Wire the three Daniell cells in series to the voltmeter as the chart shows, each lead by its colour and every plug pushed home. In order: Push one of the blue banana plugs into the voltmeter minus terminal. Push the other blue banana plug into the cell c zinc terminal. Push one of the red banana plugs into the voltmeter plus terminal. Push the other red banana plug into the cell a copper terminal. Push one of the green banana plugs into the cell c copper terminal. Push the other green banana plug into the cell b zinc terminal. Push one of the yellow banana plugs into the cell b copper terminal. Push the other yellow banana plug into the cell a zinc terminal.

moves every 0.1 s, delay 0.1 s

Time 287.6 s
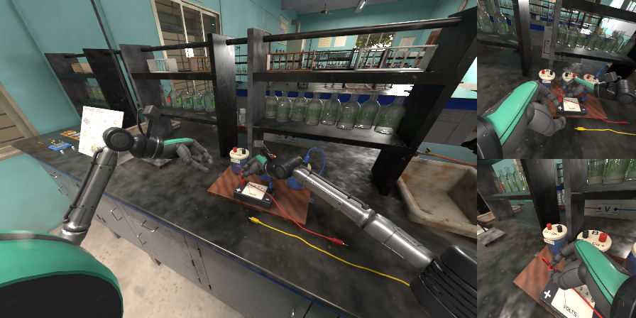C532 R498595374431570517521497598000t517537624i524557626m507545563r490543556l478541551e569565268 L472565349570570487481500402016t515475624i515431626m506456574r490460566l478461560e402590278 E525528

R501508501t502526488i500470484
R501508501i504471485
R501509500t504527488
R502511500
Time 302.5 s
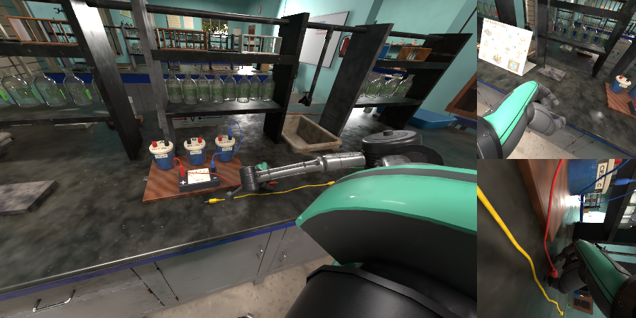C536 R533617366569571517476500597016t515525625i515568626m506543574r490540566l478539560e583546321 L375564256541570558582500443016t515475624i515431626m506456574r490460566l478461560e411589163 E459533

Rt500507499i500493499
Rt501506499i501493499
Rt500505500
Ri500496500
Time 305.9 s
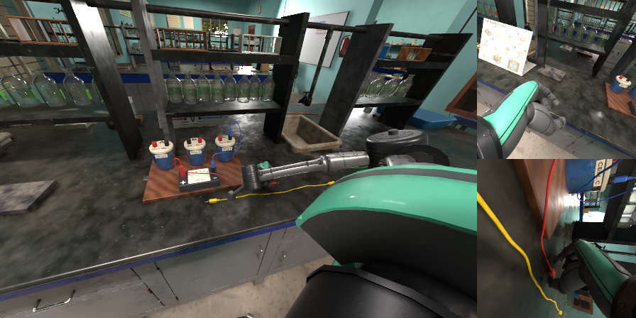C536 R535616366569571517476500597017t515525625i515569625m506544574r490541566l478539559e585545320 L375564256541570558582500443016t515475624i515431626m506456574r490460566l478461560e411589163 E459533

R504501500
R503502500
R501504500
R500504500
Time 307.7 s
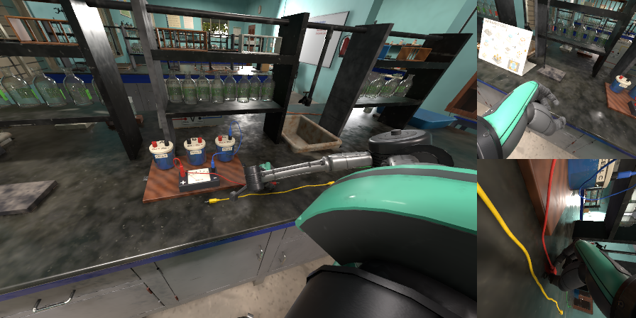C536 R537617367569571517476500597006t515533625i515562625m506544574r490541566l478539559e586544320 L375564256541570558582500443016t515475624i515431626m506456574r490460566l478461560e411589163 E459533

Rt501505500i501495500
Rt500505500
Rt501504499i501496499
Rt501508497i501492497m500500498r500500498l501501498
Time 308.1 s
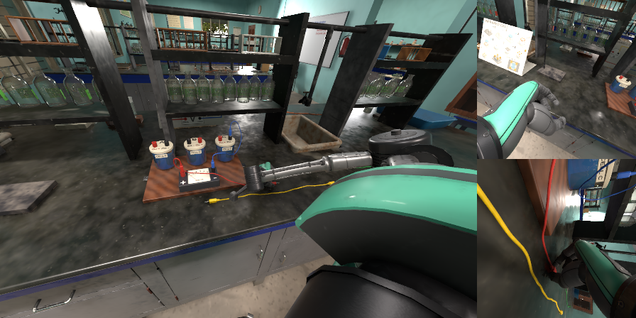C536 R537617367569571517476500597001t515536625i516560626m506544574r490541566l478539559e586544320 L375564256541570558582500443016t515475624i515431626m506456574r490460566l478461560e411589163 E459533

Rt501506497i501493497m500500497r500500497
Rt500504498i500495498m500500497l501501497
Rm500500497r500500497
Rm500500497r500500497l500500498
Rt501505499m500500497l500500498
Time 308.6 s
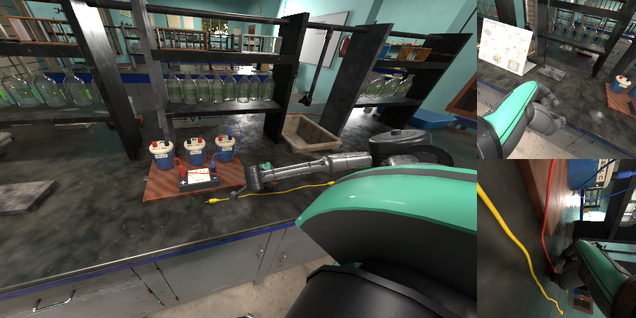C536 R537617367569571517476500597001t515536624i516559625m506544571r490541562l479540556e586544320 L375564256541570558582500443016t515475624i515431626m506456574r490460566l478461560e411589163 E459533

hold
hold
hold
R497492490499500502500t501506498m500500499r500501499l500501499
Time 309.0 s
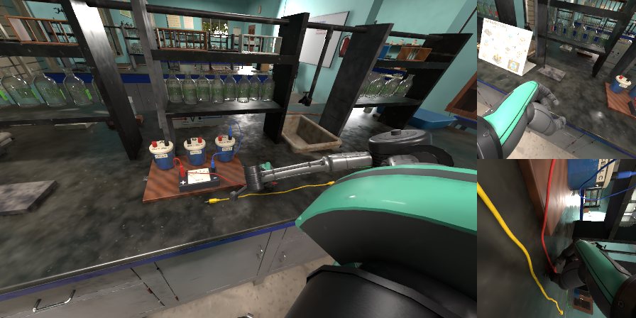C536 R537617367569571517476500597001t515536624i516559625m506544568r490541560l479540554e586544320 L375564256541570558582500443016t515475624i515431626m506456574r490460566l478461560e411589163 E459533

R494484480498499505500t501507498i501494498m500500498
R489475469497499508500r500501498l500501499
R484471464496499510500t501508498i502492498m500500498l500501499
R474469465494498514500t501510497i502490497m500500498r499501498l500501498
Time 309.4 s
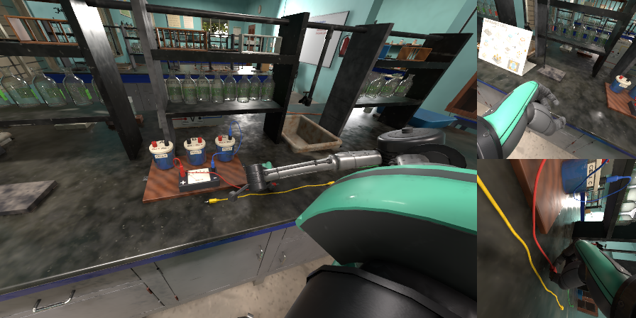C536 R534612359564575516475501597001t515536624i516559625m507544566r490542559l478541553e589542317 L375564256541570558582500443016t515475624i515431626m506456574r490460566l478461560e411589163 E459533

R466470470493497516500t501511496i501489496m500501498
R458473476492497518500t501513496i501487496m500501498r500501498
R455475481492497518500t502514495i502486495
R453477486492497519500t502515495
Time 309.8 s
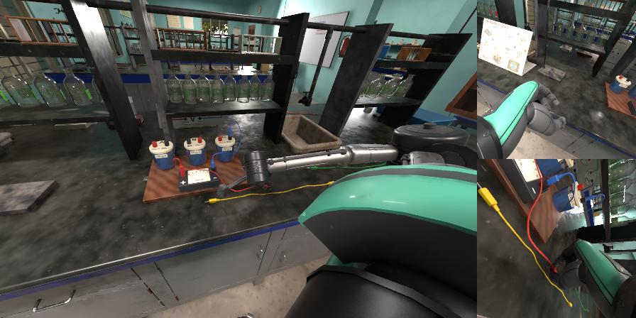C536 R521600347546588511471503596000t515536624i516558625m507545564r490543557l478542552e590539316 L375564256541570558582500443016t515475624i515431626m506456574r490460566l478461560e411589163 E459533

R452478489492497519500i503486494
R451479494492497519500
R451479500492497519500t502513496i502488496m500500499l500500499
R450479507492497519500t502514495i501487495
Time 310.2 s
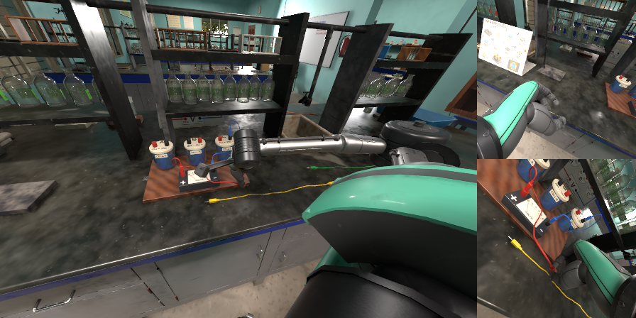C536 R501592342522597502466505594000t515536624i517558625m507545563r490543556l478542551e585540320 L375564256541570558582500443016t515475624i515431626m506456574r490460566l478461560e411589163 E459533

R450480512492497519500t502515495i501486495
R451481518493497518500e479500513
R452481522493498518500
R453482526494498517500
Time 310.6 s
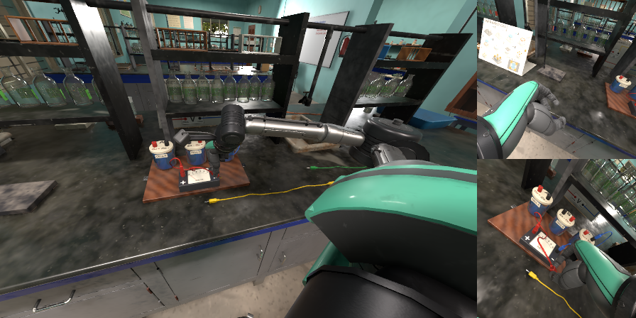C536 R480584346497600492461507592000t515537624i516558625m507545562r490543556l478542550e577541326 L375563256541570558582500443016t515475624i515431626m506456574r490460566l478461560e411589163 E459533

R454483529494498517500
R455484532495497516500
R456485534495498515500
R457485535495498515500
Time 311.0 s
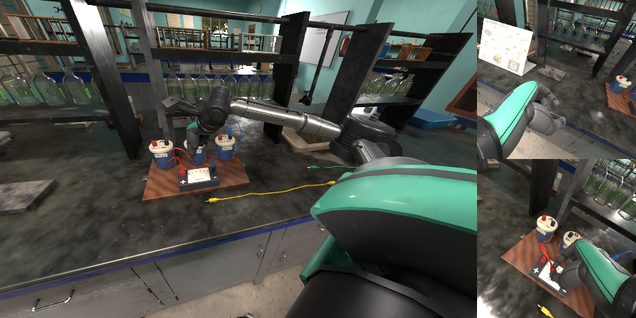C536 R460576356476595482456506590000t515537624i516558625m507545562r490543556l478542550e567542331 L375563256541570558582500443016t515475624i515431626m506456574r490460566l478461560e411589163 E459533

R457486535495498515500
R458486536495498515500
R458487535495499514500e463504506
R461490535495499514500e463503504
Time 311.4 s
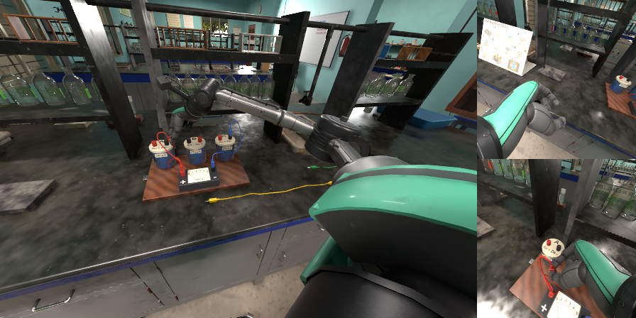C536 R442570370458587473452504588000t514537624i516559625m507545562r490543556l478542550e554545335 L375563256541571558582500443016t515475624i515431626m506456574r490460566l478461560e411589163 E459533

R465493535496499513500
R473501535497499511500
R480506533498500508500
R489511531499500506500
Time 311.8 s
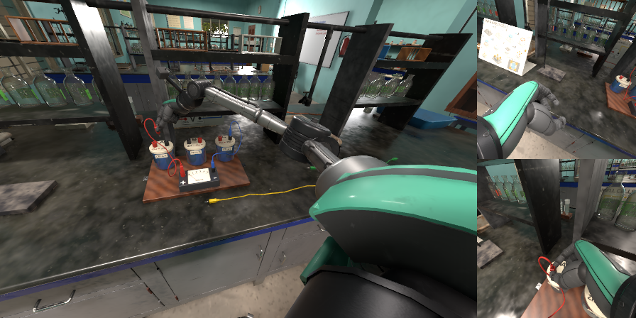C536 R426567383445576466449502586000t514537624i516559625m507545562r490543556l478542550e538547336 L375564256541570558582500443016t515475624i515431626m506456574r490460566l478461560e411589163 E459533

R495514527499500505500
R499514522
R499511516500501502500
R499506509
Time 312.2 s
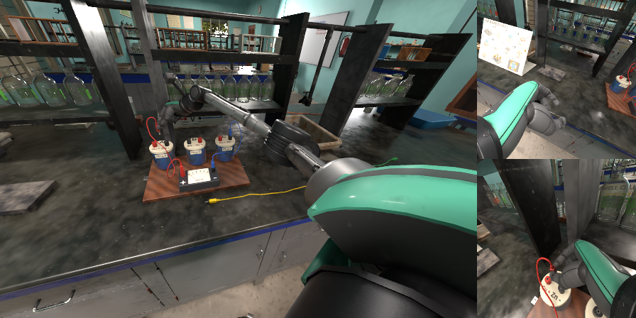C536 R423571394440571464449501586000t514537624i516559625m507545562r490543556l478542550e528549335 L375564256541570558582500443016t515475624i515431626m506456574r490460566l478461560e411589163 E459533

Rt503512496i502487495
Rt502507498i501492497
Rt502505499i501493498m500500501l501500501
hold
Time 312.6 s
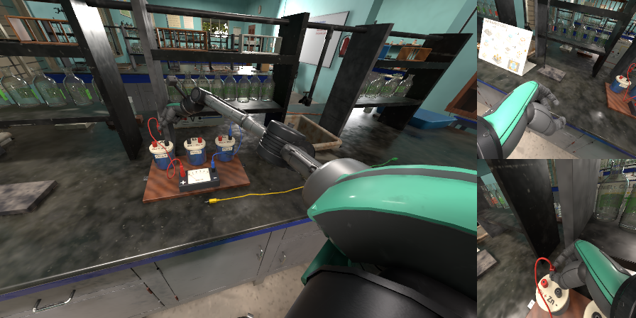C536 R422573396439571464449500586000t515537624i516559625m507545562r490543556l478542550e526549335 L375564256541570558582500443016t515475624i515431626m506456574r490460566l478461560e411589163 E459533

R498500498t501506498i501494498m500499501r500500501
R494501492t501507498m500499501
R491502487
R490502485
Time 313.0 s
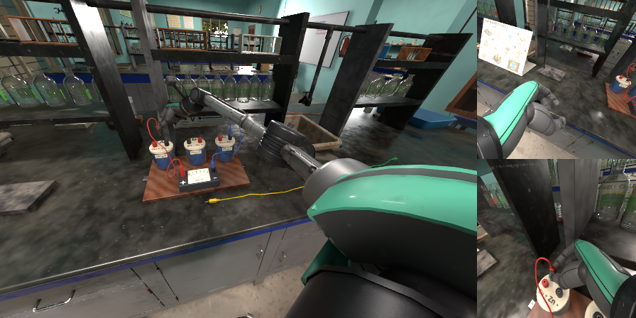C536 R421573395439571464449500586001t515536624i516559625m507545564r490543557l478542551e526550335 L375564256541570558582500443016t515475624i515431626m506456574r490460566l478461560e411589163 E459533

R491503487
R493505490
R496505494
hold
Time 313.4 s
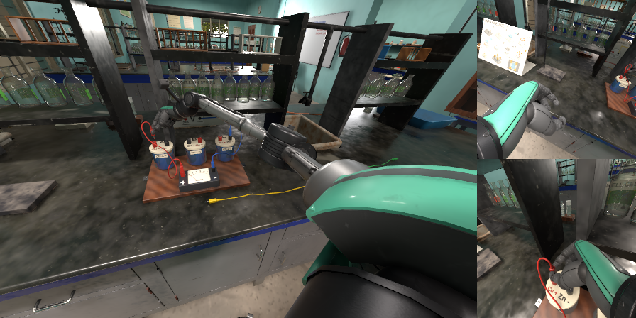C536 R418575390439571464449500586001t515536624i516559625m507544564r490543557l478542551e527551335 L375564256541570558582500443016t515475624i515431626m506456574r490460566l478461560e411589163 E459533

hold
R501500500
hold
hold
R500501499
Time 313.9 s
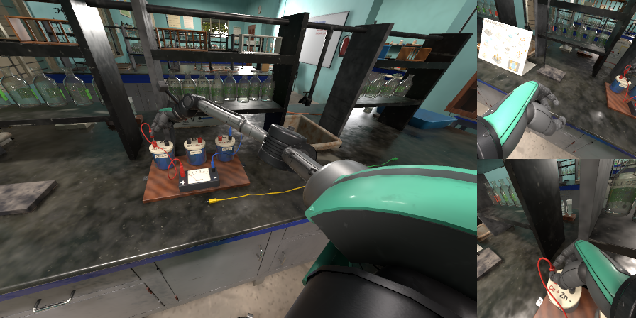C536 R417575389439571464449500586001t515536624i516559625m507544564r490543557l478542551e527551334 L375564256541570558582500443016t515475624i515431626m506456574r490460566l478461560e411589163 E459533

R500503498
R500505498
R500505499
R500505500
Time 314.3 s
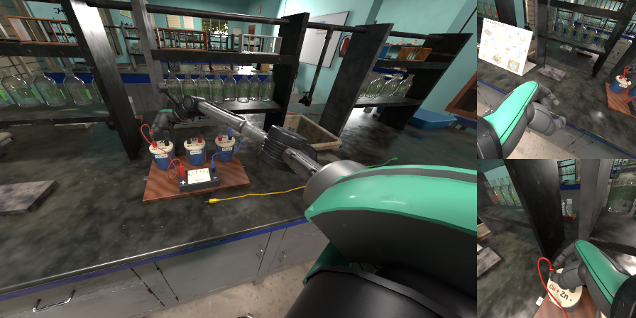C536 R417577389439571464450500586001t515536624i516559625m507544564r490543557l478542551e527552334 L375564256541570558582500443016t515475624i515431626m506456574r490460566l478461560e411589163 E459533

R500504500
R500503500
hold
hold
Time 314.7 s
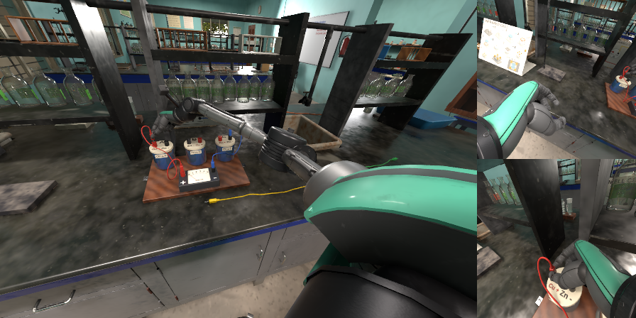C536 R417578389439571464449500586001t515536624i516559625m507544564r490543557l478542551e527553334 L375564256541570558582500443016t515475624i515431626m506456574r490460566l478461560e411589163 E459533

Rt500508498i501492498
Rt500510497i501490497
Rt501516494i503484494
R500502500t502524490i505476489
R501503500t503528487i505472486r499500499
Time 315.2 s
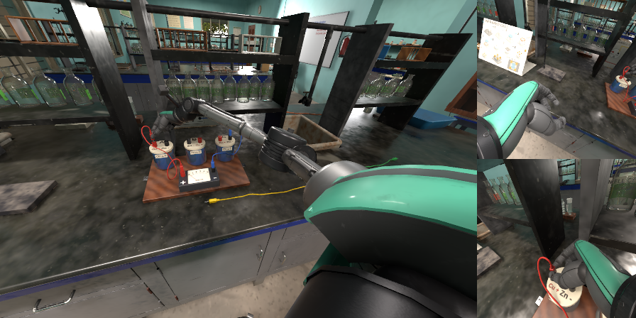C536 R417578389439571464449500586000t515537624i516558625m507544564r490543557l478542551e527553334 L375564256541570558582500443016t515475624i515431626m506456574r490460566l478461560e411589163 E459533

R501505500t502524489i505475488m500501499
R500507500t503527488i506473487
R500508500
R500510500
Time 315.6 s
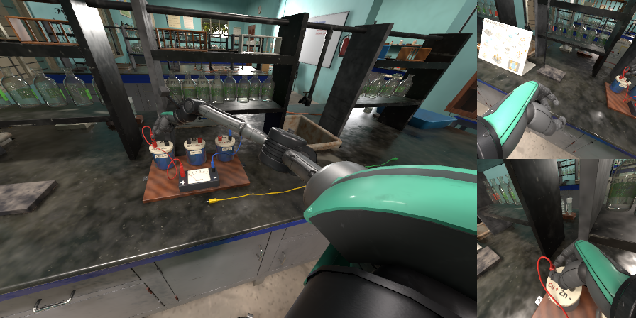C536 R417579389439571465450499586000t515538624i516558625m507545563r489543556l478542551e527553334 L375564256541570558582500443016t515475624i515431626m506456574r490460566l478461560e411589163 E459533

R501509500
R501510500
R501512500
R500514501
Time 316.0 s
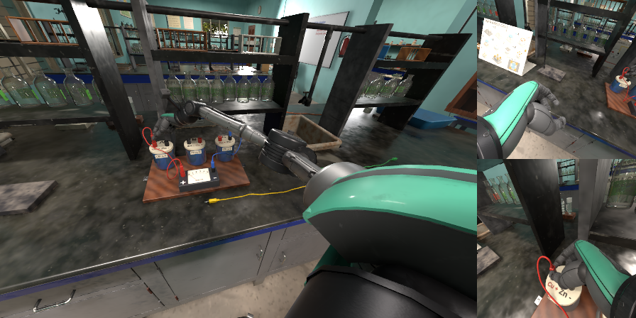C536 R418580389438570465450499586000t516538624i516558625m507545563r489543556l478542551e527554334 L375564256541570558582500443016t515475624i515431626m506456574r490460566l478461560e411589164 E459533

R500515501
R500517500
R500516500t499527488l500500499e500501500
R501515500
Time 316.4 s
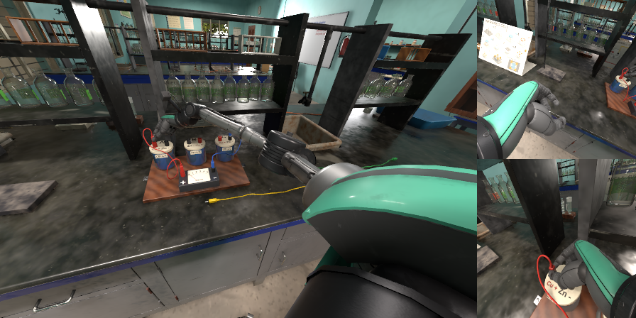C536 R417582389438570465450499586000t518537624i516558625m507545563r489543556l478542551e527555334 L375564256541570558582500443016t515475624i515431626m506456574r490460566l478461560e411589164 E459533

Rt500527487i505473487
hold
hold
hold
R500509500
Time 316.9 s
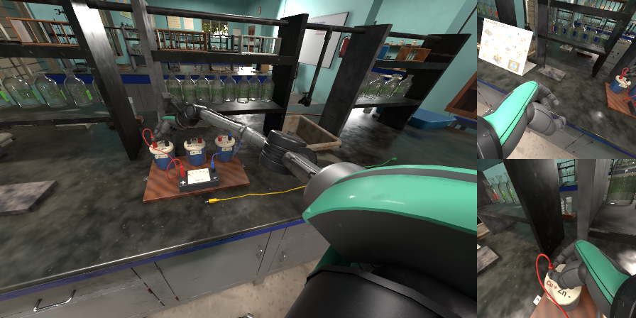C536 R418583390438570465450498586000t520538624i517558625m507545563r489543556l478542551e527555335 L375564256541570558582500443016t515475624i515431626m506456574r490460566l478461560e411589164 E459533

R499505500t499520492i503479491
R499503500t500507498i501492498
R500502500t500499500i501500500
R500502500i501501500
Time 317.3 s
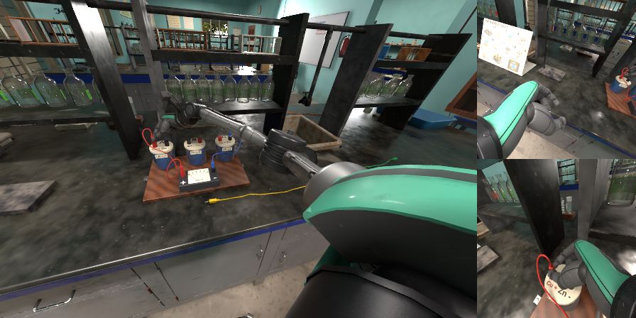C536 R418582389439570465449499586000t519537624i517559625m507545563r489543556l478542551e528554334 L375564256541570558582500443016t515475624i515431626m506456574r490460566l478461560e411589163 E459533

Rt500499500i500502500
Rt500498500i500502500
Rt499494500i499505500m500499502r500499501l500499501
Rt497490500i499507500m500499505r500499504
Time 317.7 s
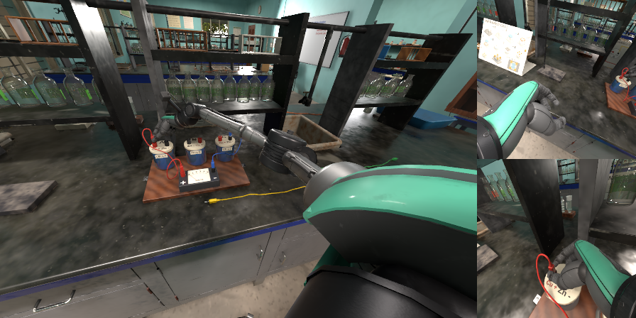C536 R418583389439571464449500586004t520534624i517562626m507545563r489543556l478542551e528554334 L375564256541570558582500443016t515475624i515431626m506456574r490460566l478461560e411589163 E459533

Rt497492500i499505500m500498507l500499504
Rt497496500i499503500m500499507r500499507l501499503
Rt498499500m499500506l501499506
R504494502m500500502r500499505
